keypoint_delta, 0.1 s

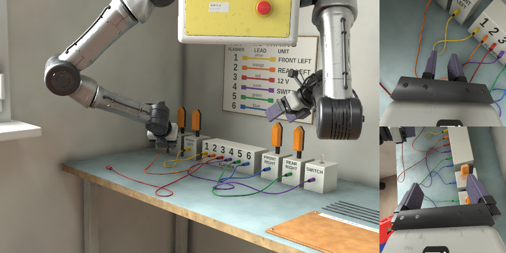R 292 229 1591, -59 61 53, 72 12 68, 94. L -69 354 1733, 15 60 78, 98 0 -19, 27. Base. Camera 456, 0 17 99, 100 -2 0

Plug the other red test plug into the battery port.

R500500500 L460501492464502510463501493 B500500500
